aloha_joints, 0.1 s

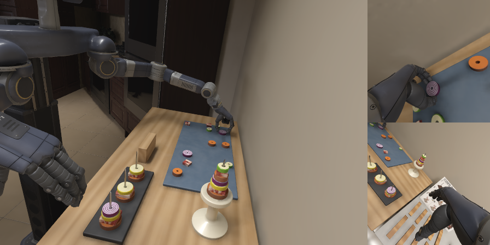R joints 76 81 -42 82 90 -102 -24, 443 -432 273, -1 1 -100, 88 48 0, 96, tips 15 -12 123, 21 106 124, 4 106 125, -13 107 122, -28 104 102. L joints 56 82 -93 55 70 -48 24, 642 475 35, 0 0 -100, -95 -32 0, 39, tips 15 -19 124, 24 -74 126, 7 -73 126, -10 -41 66, -22 -40 59. Torso joints 583. Base. Camera 717 -625 542, -24 88 -42, 94 32 12
[0.979, 1.424, -1.631, 0.955, 1.229, -0.831, 0.426, 0.41, 0.015, -0.019, 0.124, 0.024, -0.074, 0.126, 0.007, -0.073, 0.126, -0.010, -0.041, 0.066, -0.022, -0.040, 0.059, 1.322, 1.422, -0.736, 1.436, 1.576, -1.786, -0.417, 1.00, 0.015, -0.012, 0.123, 0.021, 0.106, 0.124, 0.004, 0.106, 0.125, -0.013, 0.107, 0.122, -0.028, 0.104, 0.102, 0.583, 0.000, 0.000, 0.000]

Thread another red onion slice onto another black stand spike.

[0.975, 1.412, -1.639, 0.947, 1.222, -0.816, 0.430, 0.22, 0.015, -0.023, 0.124, 0.024, -0.068, 0.126, 0.007, -0.067, 0.126, -0.010, -0.041, 0.066, -0.021, -0.040, 0.059, 1.322, 1.424, -0.735, 1.435, 1.577, -1.788, -0.416, 1.00, 0.015, -0.012, 0.123, 0.021, 0.106, 0.124, 0.004, 0.106, 0.125, -0.013, 0.107, 0.122, -0.028, 0.104, 0.102, 0.583, 0.000, 0.000, 0.000]
